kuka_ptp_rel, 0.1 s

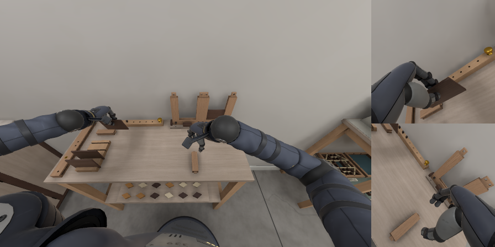R joints 59 21 -67 122 41 -89 47, 434 35 172, 0 0 -100, 79 61 0, 56, tips 15 11 125, 23 82 126, 6 82 125, -10 40 66, -22 39 59. L joints 73 97 -90 122 33 -41 67, 477 464 165, 25 6 -97, -94 -22 -26, 2, tips 15 -37 125, 24 -53 126, 6 -55 126, -10 -40 59, -21 -39 53. Torso joints 767. Base. Head 12 47. Camera 128 17 618, 67 14 -73, 21 -98 0

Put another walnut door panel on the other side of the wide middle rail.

R: GRIP(56.3)
L: PTP_REL {A1 0.80, A2 -3.12, A3 1.64, A4 1.31, A5 -0.14, A6 -4.50, A7 1.34}
L: GRIP(0.0)
